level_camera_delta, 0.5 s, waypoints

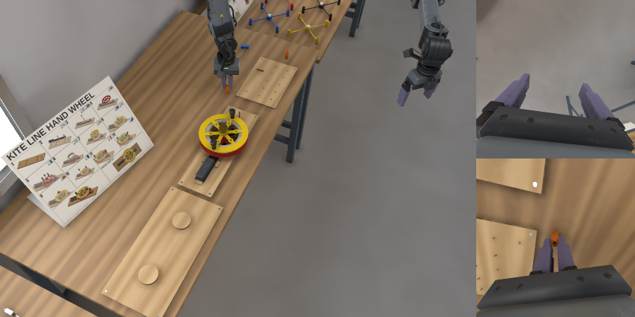R -48 1256 1276, 1 100 -1, -100 1 4, 14. L 594 1110 1062, 0 100 0, 94 0 34, 94. Base. Camera 2097, 0 81 59, 100 0 0

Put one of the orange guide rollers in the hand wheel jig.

R500489500500500500486 L500489500 B500500500
